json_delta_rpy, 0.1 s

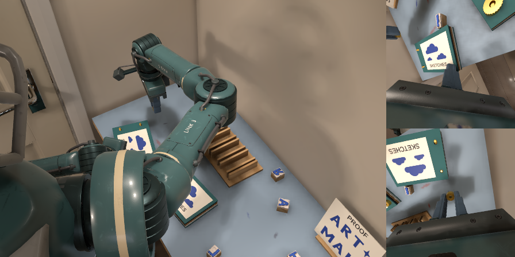R 574 -233 75, 0 0 -100, 96 27 0, 18. L 410 -139 38, 56 -16 -82, -76 29 -58, 0. Base. Camera -301 -312 978, 65 -2 -76, -7 -100 -4

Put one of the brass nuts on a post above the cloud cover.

{"right": {"position": {"x": -2.0, "y": 6.5, "z": -0.8}, "rotation": {"roll": 0.0, "pitch": 0.0, "yaw": 10.6}, "grip": 0.09}}
